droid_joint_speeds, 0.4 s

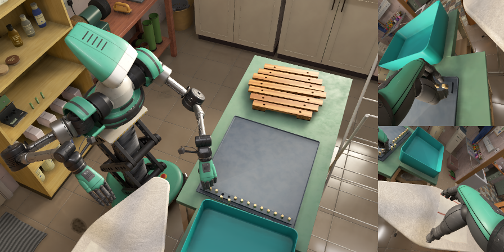R joints 106 110 -67 130 -85 82 -158, 346 -398 271, 0 0 -100, 100 0 0, 96, tips 15 -12 123, 21 106 124, 4 106 125, -12 107 122, -28 104 102. L joints 60 15 -53 81 49 -69 4, 574 -42 37, -1 -1 -100, -70 72 0, 9, tips 15 -30 124, 15 -63 125, 6 -44 75, -10 -40 66, -22 -39 60. Torso joints 265. Base. Camera 1071 -677 1449, -42 48 -77, 80 60 -6

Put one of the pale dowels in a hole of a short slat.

[0.00, 0.00, 0.00, 0.00, 0.00, 0.00, 0.00, 0.00, 0.000, 0.000, 0.000, 0.000, 0.000, 0.000, 0.000, 0.000, 0.000, 0.000, 0.000, 0.000, 0.000, 0.000, 0.000, -0.01, 0.00, 0.00, -0.01, -0.01, 0.02, -0.01, 0.94, 0.000, -0.011, 0.000, 0.001, 0.007, 0.000, 0.000, 0.000, 0.000, 0.000, 0.000, 0.000, 0.000, 0.000, 0.000, 0.000, 0.000, 0.000, 0.000]
